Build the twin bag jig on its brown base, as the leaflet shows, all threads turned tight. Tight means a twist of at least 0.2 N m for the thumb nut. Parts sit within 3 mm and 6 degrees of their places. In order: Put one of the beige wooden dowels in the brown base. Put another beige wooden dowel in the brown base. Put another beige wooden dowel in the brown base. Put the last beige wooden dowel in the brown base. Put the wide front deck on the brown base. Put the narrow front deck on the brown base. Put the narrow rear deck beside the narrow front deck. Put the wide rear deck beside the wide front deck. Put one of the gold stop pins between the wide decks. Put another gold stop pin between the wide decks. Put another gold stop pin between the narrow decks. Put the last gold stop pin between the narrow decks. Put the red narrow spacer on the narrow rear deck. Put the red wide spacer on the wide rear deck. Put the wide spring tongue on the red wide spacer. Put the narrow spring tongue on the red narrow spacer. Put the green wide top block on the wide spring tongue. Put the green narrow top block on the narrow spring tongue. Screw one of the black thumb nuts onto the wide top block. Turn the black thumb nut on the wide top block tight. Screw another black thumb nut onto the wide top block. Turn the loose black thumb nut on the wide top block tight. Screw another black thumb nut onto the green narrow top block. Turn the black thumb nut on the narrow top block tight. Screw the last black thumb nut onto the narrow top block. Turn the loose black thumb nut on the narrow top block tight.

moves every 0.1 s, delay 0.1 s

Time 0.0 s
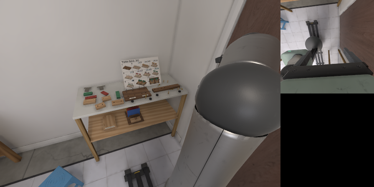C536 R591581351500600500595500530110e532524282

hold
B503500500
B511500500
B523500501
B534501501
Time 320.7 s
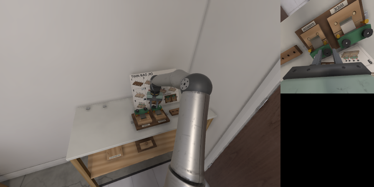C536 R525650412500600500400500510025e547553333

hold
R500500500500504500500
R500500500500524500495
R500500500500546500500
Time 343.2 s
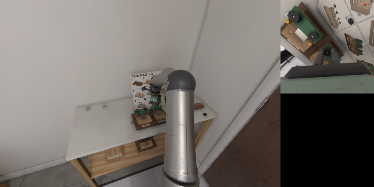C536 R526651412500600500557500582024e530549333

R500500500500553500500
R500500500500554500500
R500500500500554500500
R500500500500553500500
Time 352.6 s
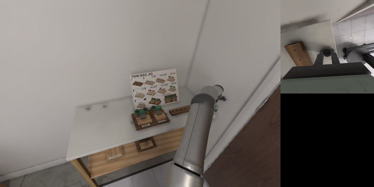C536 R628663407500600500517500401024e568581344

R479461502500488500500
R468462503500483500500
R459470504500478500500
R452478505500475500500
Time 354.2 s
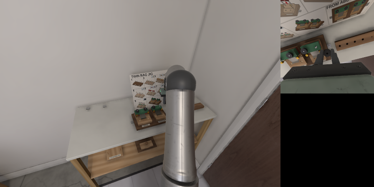C536 R544643416500600500598500518024e531549333

R478504502500488501500
R490503501500495501500
hold
hold
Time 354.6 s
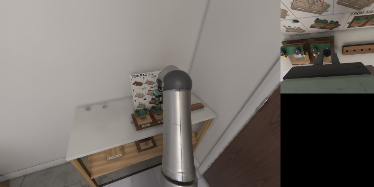C536 R538644416499600501596500529024e530550333

R500500500500500500500
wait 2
R500502500
R500504500
R500505501
R500505501
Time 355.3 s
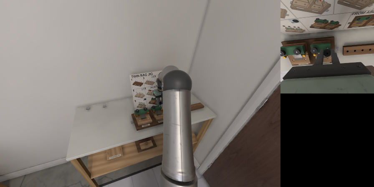C536 R538646416500600501596500529024e530550334

R500504500
R500504499
R500505500
R500505500
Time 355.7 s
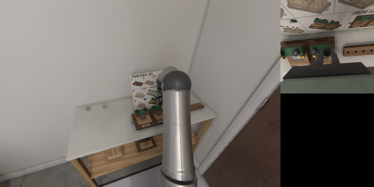C536 R538648416500600501596500529024e530551335

R500505500
R500505500
R500505500
R500504500
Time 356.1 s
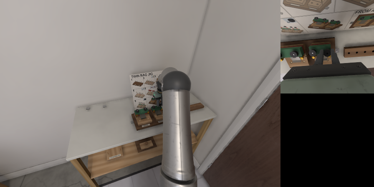C536 R538650416500600501596500529024e530552335

hold
R500501500
hold
hold
R500500500500524500500e489501500
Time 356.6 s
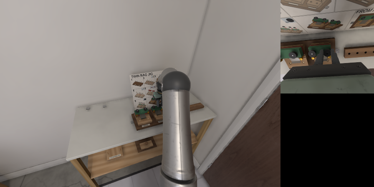C536 R538650416500600501597500524024e530552335

R500500500500548500500
R500500499500555500500
R500500500500555500500
R500500500500556500500
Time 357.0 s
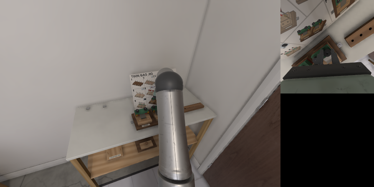C536 R538650416500600501582500443024e522552336

R500500500500556500500
R500500500500555500500
R500500500500556500500
R499500500500556500500
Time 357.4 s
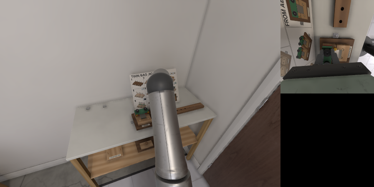C536 R538650416501600500521500402024e515554337

R499500500500556500500
R499500500500556500500
R499500500500556500500
R499500500500555500500
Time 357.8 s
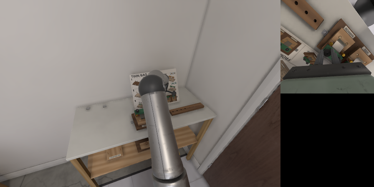C536 R538650416500600500438500421024e508557338

R500500500500555500500
R500500501500556500500
R500500501500552500500
R500500501501532500500
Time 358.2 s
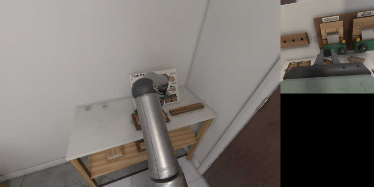C536 R538650416500600499400500493024e502561339

hold
R500500501500501500500
hold
hold
R500500501500500500511
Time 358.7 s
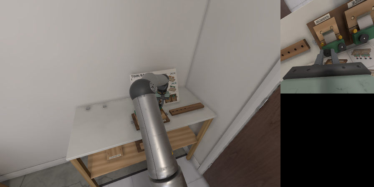C536 R538650416500600500400500503024e501561340

hold
hold
hold
R501500499500495500500
